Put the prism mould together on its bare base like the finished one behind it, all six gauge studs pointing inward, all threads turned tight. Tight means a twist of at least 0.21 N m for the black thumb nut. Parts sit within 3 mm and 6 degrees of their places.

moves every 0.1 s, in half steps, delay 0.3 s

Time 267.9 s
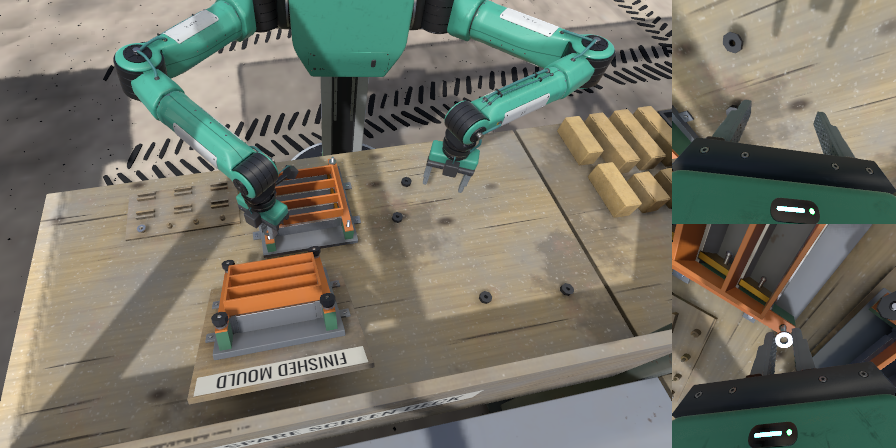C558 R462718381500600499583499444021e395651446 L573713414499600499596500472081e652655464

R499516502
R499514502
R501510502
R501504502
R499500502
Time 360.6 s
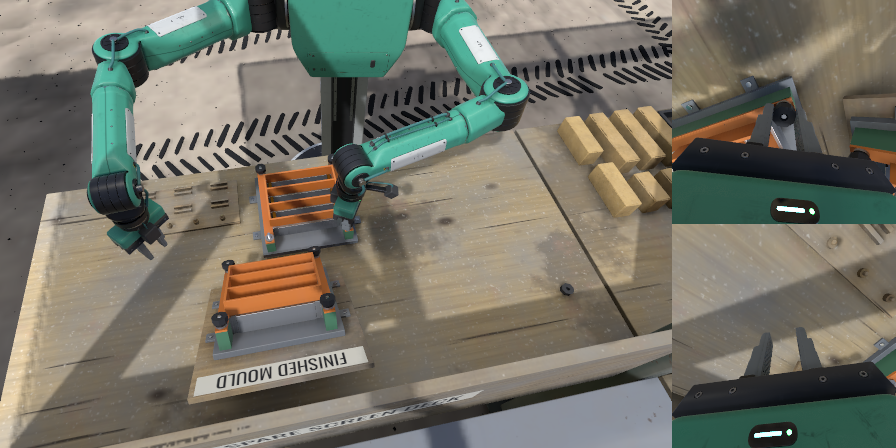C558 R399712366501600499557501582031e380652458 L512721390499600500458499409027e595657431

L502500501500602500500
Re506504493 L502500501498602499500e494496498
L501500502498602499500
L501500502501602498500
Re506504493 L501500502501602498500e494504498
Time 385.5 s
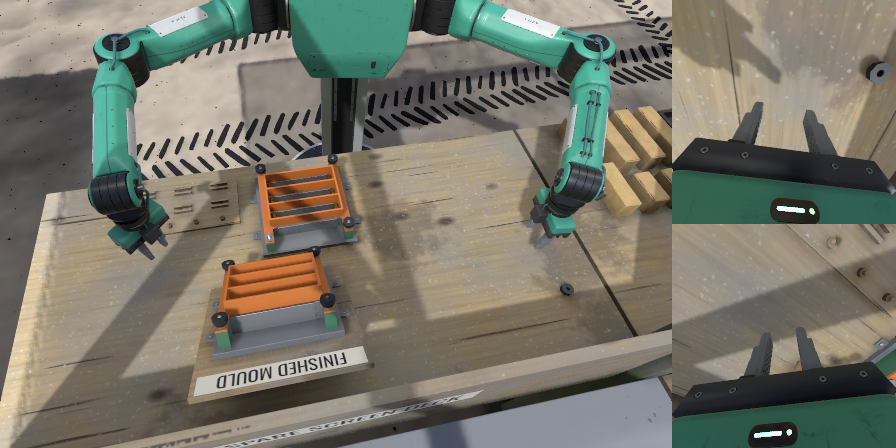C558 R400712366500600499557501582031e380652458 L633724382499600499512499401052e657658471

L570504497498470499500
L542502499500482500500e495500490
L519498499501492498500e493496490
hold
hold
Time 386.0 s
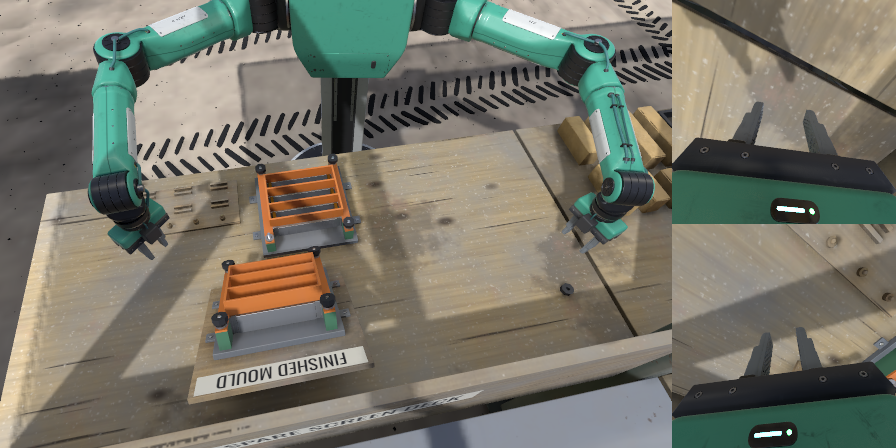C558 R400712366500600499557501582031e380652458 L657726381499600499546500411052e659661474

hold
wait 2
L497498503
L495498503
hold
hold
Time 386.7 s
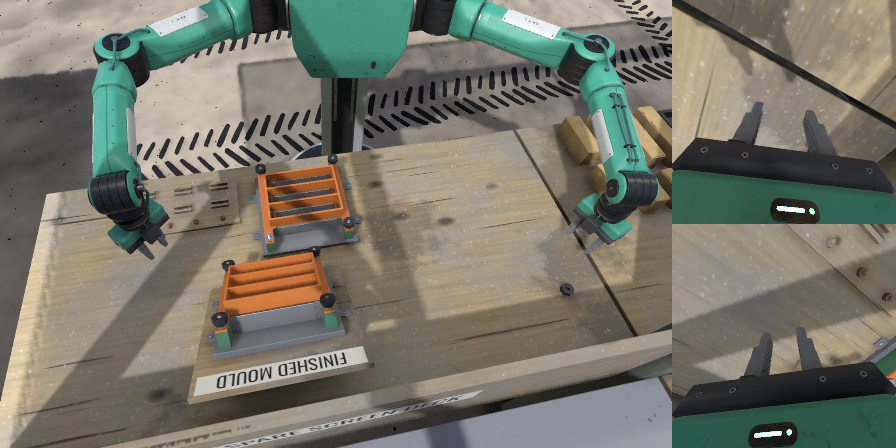C558 R400712366500600499557501582031e380652458 L659726380500600500548500412052e659660473

hold
B503499501
B512495501
B525490501
B536486502
B542484502
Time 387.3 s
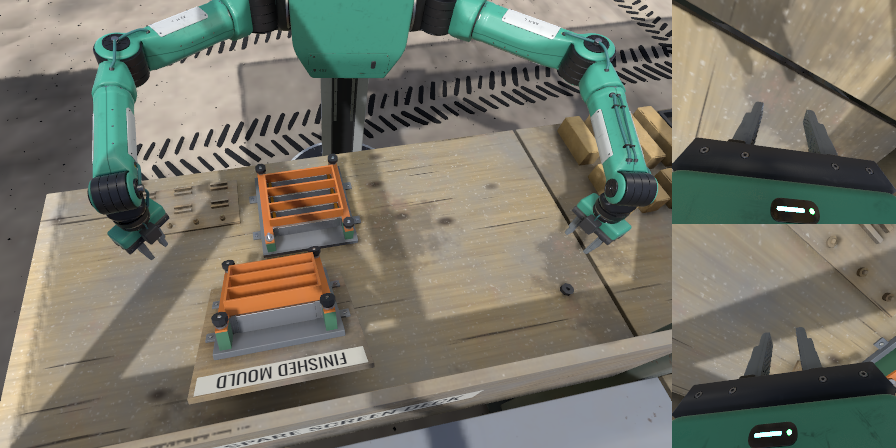C558 R400712365500600499557501582031e380652458 L658726380500600499548500412052e659660473

B542483502
B537485502
B530489502
B518494501
hold
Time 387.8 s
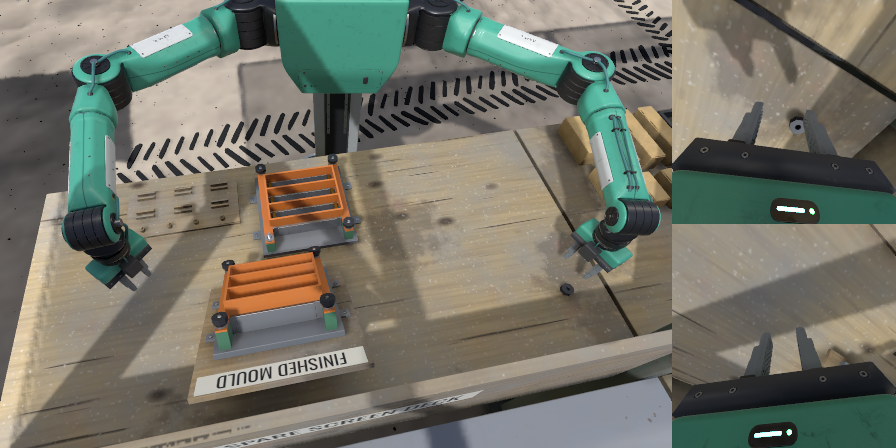C558 R393713344500600499556500583031e373652438 L651727361500600500549500413052e651660454

hold
hold
hold
hold
hold
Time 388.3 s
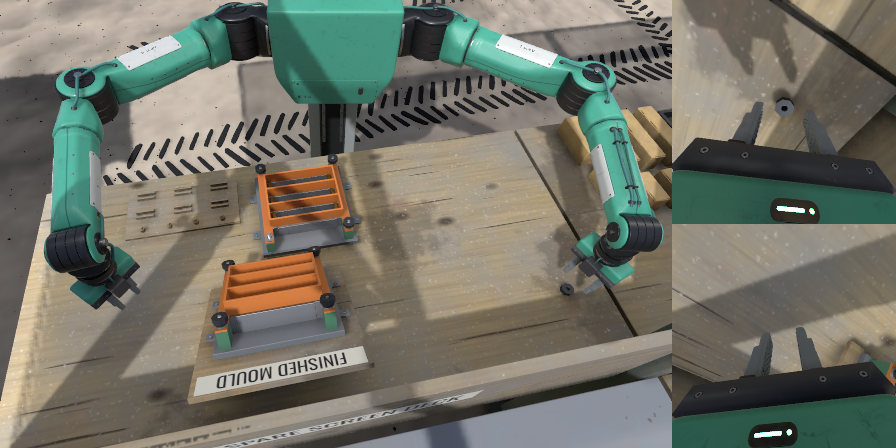C558 R391712337500600499556501583031e370652429 L649726354500600500549500413052e649660447

hold
hold
hold
hold
L495508496500500500492
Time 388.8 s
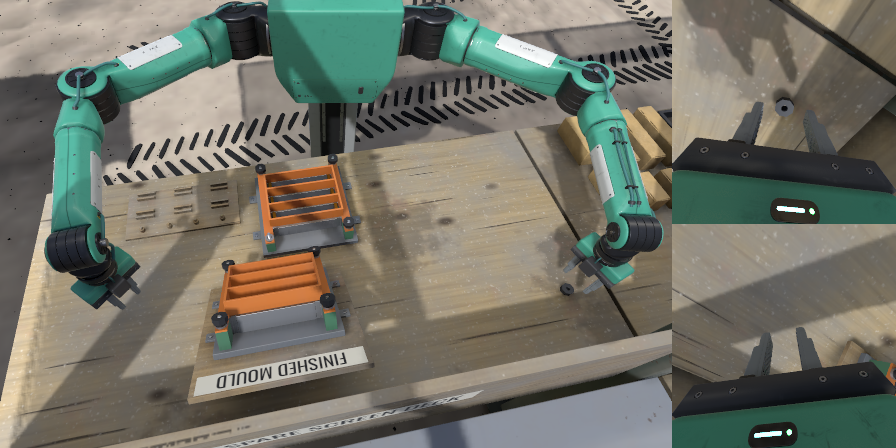C558 R391712336500600499556501583031e370652429 L649726354500600500549500413052e649660447

L491516495
L490526493
L490530493
L493530496
L498528501
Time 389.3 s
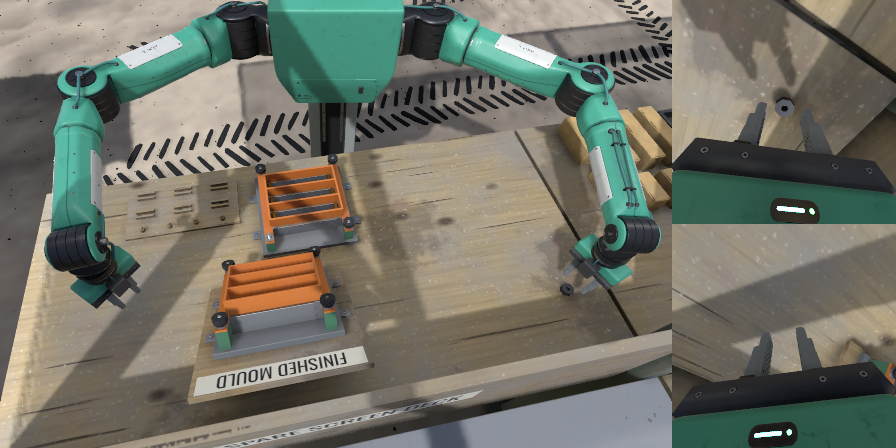C558 R391712336500600499556501583031e370652429 L648728353500600500549500413044e648661446

L499520502
L499512502
L499504502
hold
L499498502500500500460
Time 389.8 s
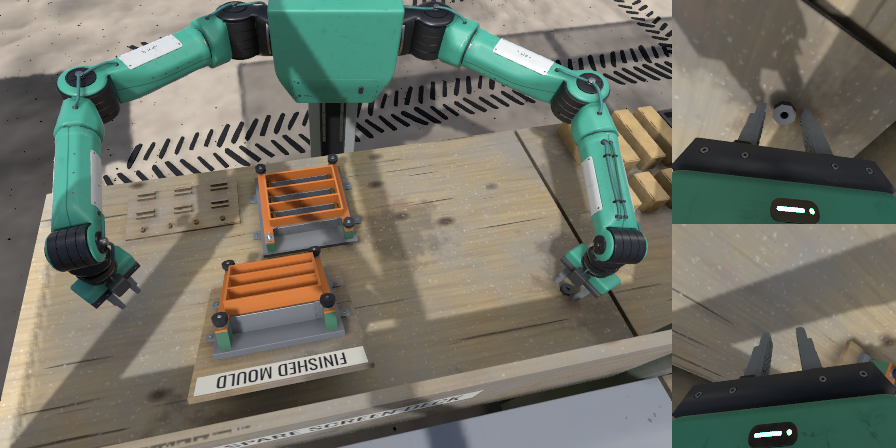C558 R391712336500600499556501583031e370652429 L647737352500600500549500413044e647664444

L499498502500500500460
L499498502500500500462
hold
hold
hold
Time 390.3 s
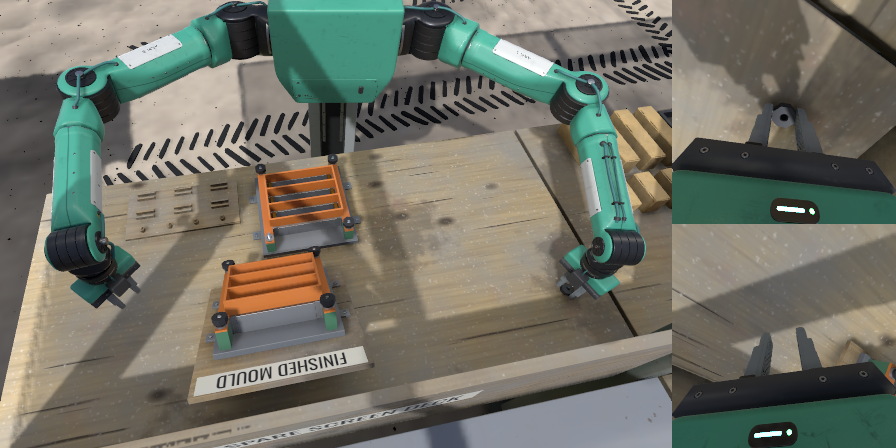C558 R391712336500600499556501583031e370652429 L647738352500600500549500413027e646665443

L499490502
L499482504
L495472505
L486466504500496500500
L464468509500488500500
L438472513500480500500e501484502
L416478516500474500500e499484498
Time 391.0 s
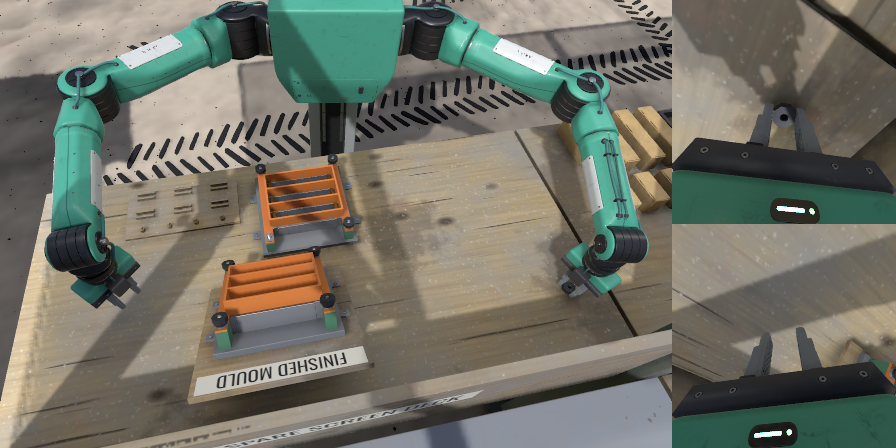C558 R391712336500600499556501583031e370652429 L647734352500600500549500413027e647663444

L401480518500468500500e494492492
L397482518500468500500e493496488
L396482520501468502500e486492484
L396482520501466502500e484492477
L399482519500466500500e480496474
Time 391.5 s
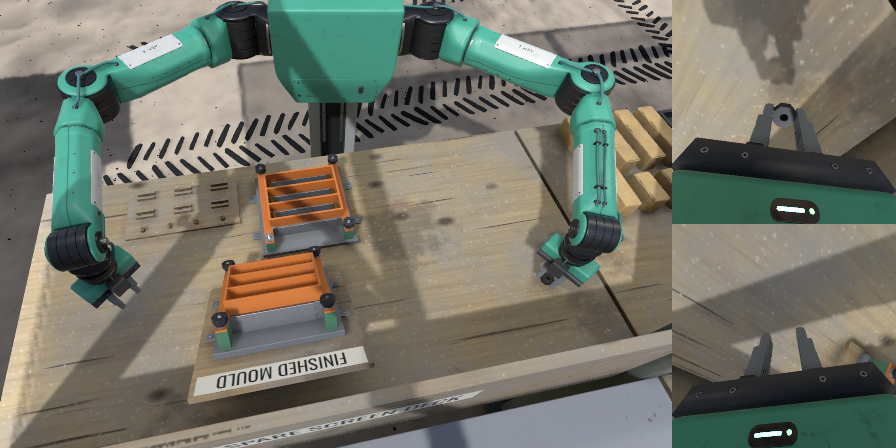C558 R391712337500600499556501583031e370652429 L629727355500600499566499425027e648660445

L399484519500468500500e479494473
L399484519500468500500e474494468
L399482519500466500500e471494465
L396480520499466502500e465490461
L396482520499466502500
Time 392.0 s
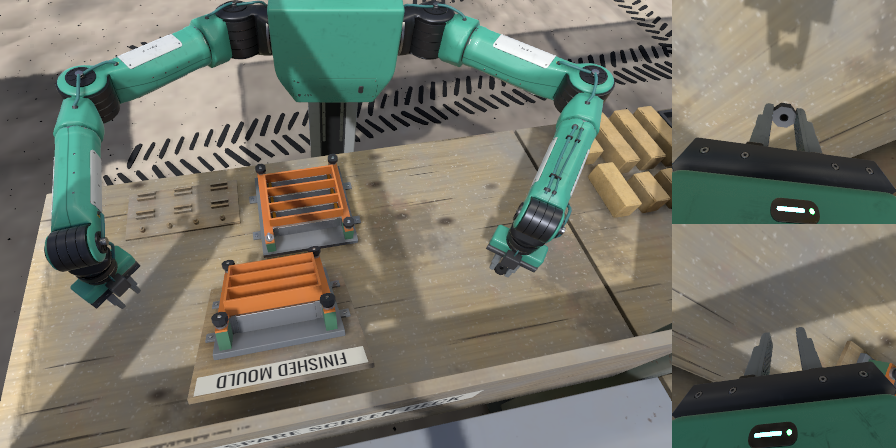C558 R391712337500600499556501583031e370652429 L600723359500600499586499449027e644657440

L399482519502466501500
L399482519502466501500
L401484520499468502500e452492457
L399484519499468502500e444486455
L399482519500466500500
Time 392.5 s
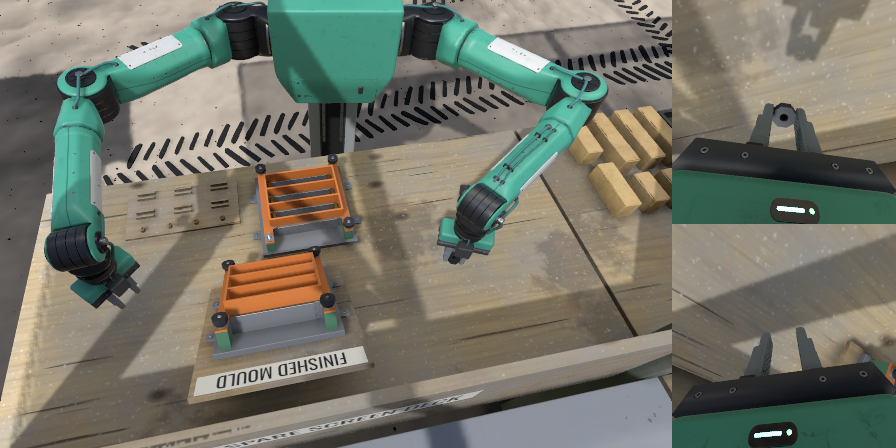C558 R391712336500600499556501583031e370652429 L571719364500600500598500480027e635655430

L399482519500466500500
L399482519500466500500
L399484519500466500500e427490458
L399482519498468501500e426488462
L401482520498468501500e423490465
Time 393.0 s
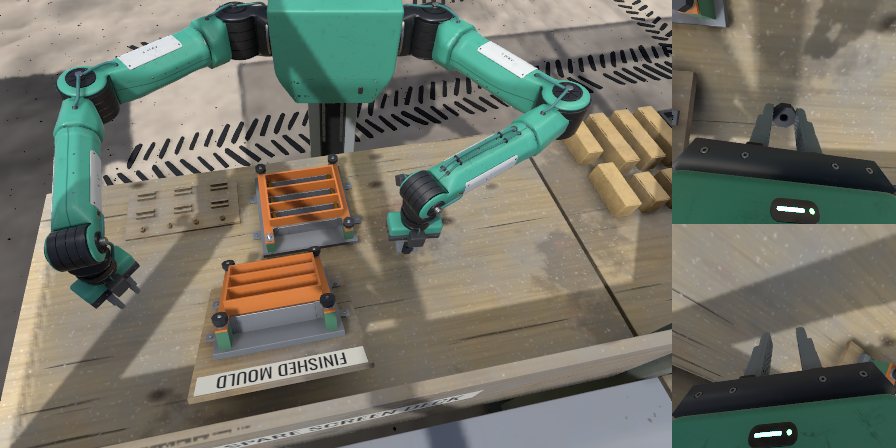C558 R391712336500600499556501583031e370652429 L542714368500600500599500511027e620652418

L401484520499466502500e418488468
L401488518499466502500
L399492519500468500500
L401494520500468500500
L401496520499466502500
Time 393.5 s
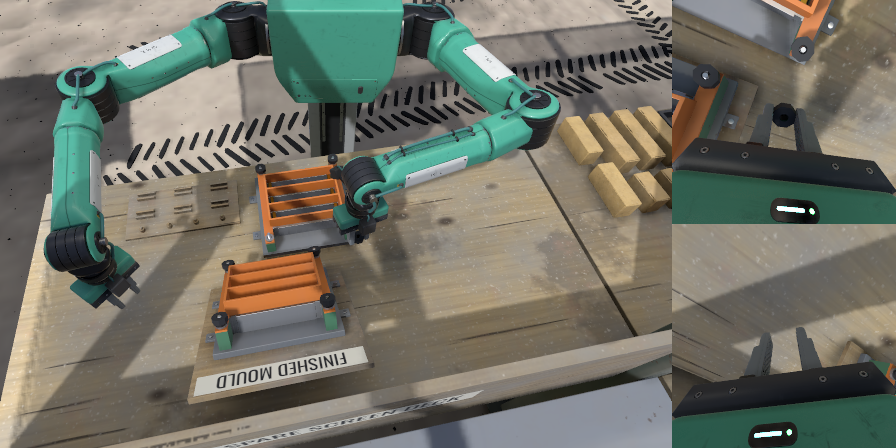C558 R391712336501600499556501583031e370652429 L513710373500600500591500543027e599648408

L398498521499466502500e406500488
L399500519498466501500e402498493
L401500518498468499500e402500499
L407502519500470500500e408508503
L431502516499476502500e428504504
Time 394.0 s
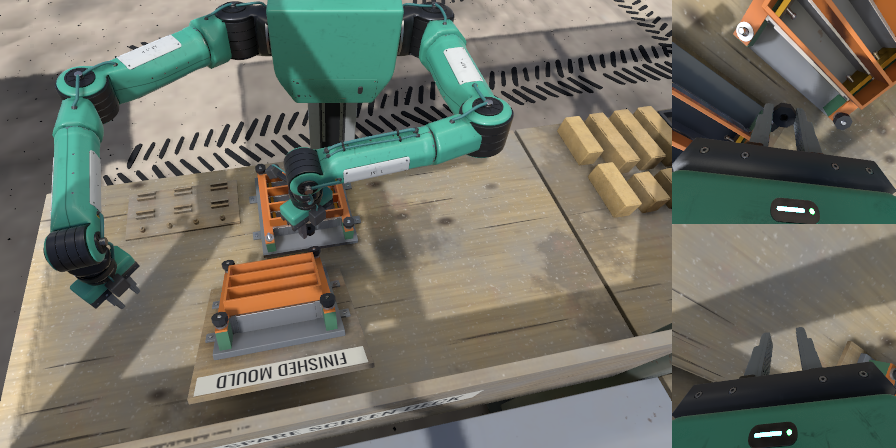C558 R391712336501600499556501583031e370652429 L485709377500600501572500569027e574648403

L455502510499484502500e453502505
L482498505e479508502
Le492508500
hold
L501498502498500499500
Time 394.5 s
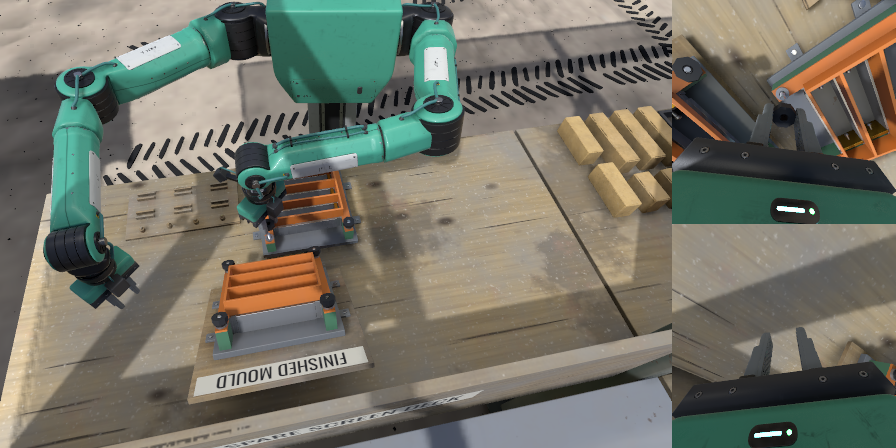C558 R390712336501600499556501583031e370652429 L462710381500600500553500585027e552647403

hold
hold
hold
hold
L504498499
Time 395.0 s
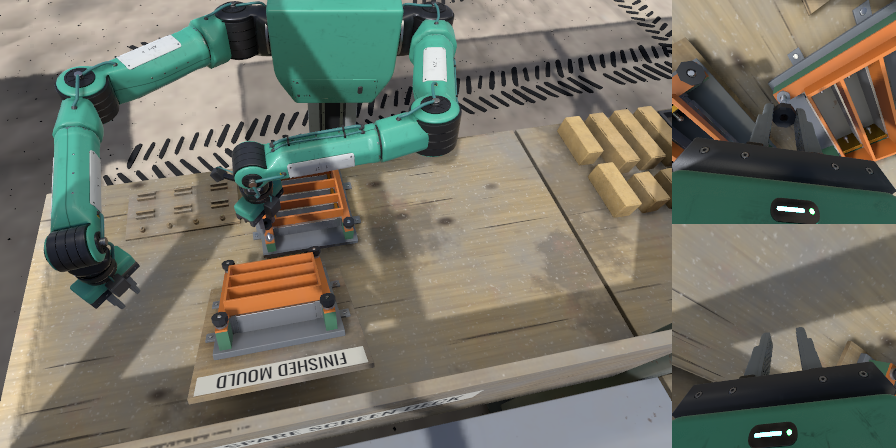C558 R391712336501600499556501583031e370652429 L462710381500600500552500585027e552648403

L506498500
hold
hold
hold
L501502502
L501508502
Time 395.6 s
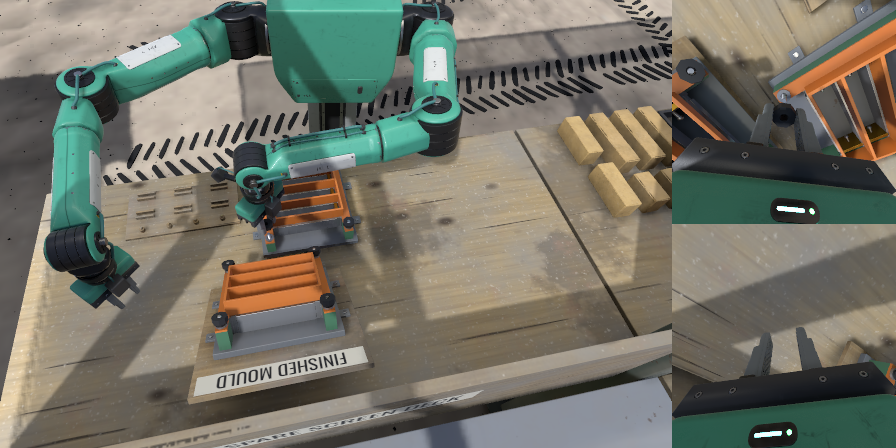C558 R391712336501600499556501583031e370652429 L462710381500600500552500585027e552648403

L501514502
L501520502499500502500
L501520502499498502500
L501516502499492502500
L501514502500478500500
L503514503500464500500
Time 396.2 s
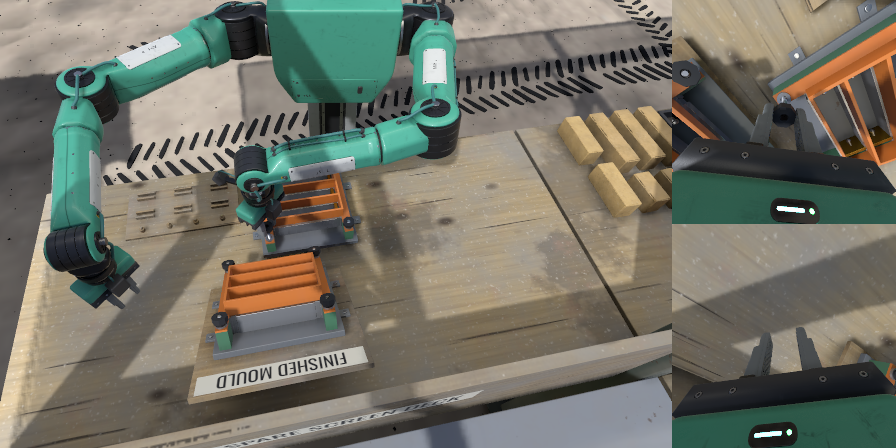C558 R391712336501600499556501583031e370652429 L462713381500600500552501585027e552650403

L503516503500458500500e494504500
L504516501500458500500
L502514501499462502500
L501512502500468500500
L501506502500482500500
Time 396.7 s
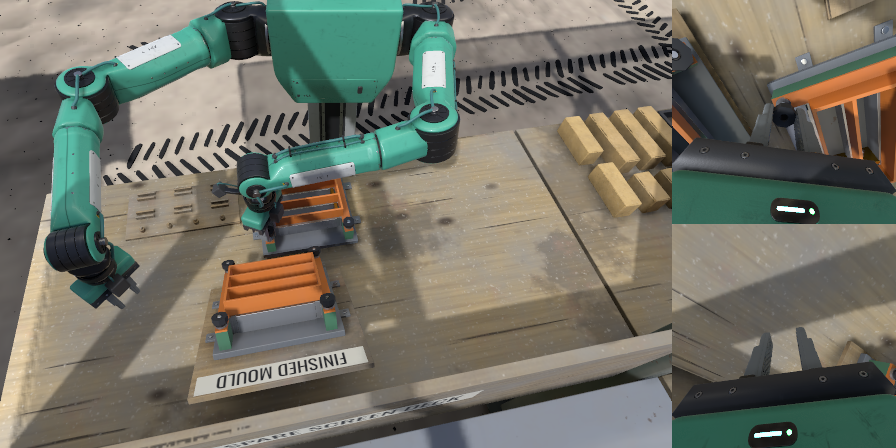C558 R391712336501600499556501583031e370652429 L462719381499600500530500595027e552652403

hold
hold
L501502502500544500500
L501502502500586500500e496506501
L501502502500600500500
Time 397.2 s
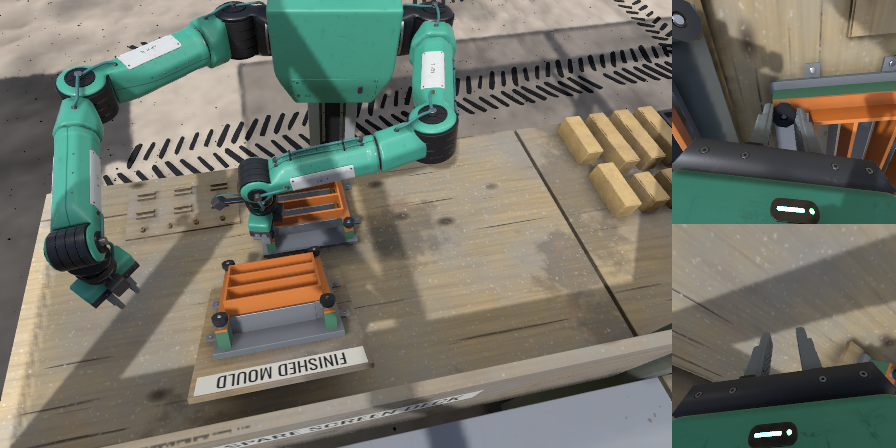C558 R391712337501600499556501583031e370652429 L462721381499600500507500600027e552653403

L501502502498602499500
L501502502500604500500e500510500
L501502502500606500500
L501502502498602499500
L501502502500602500500e500512500
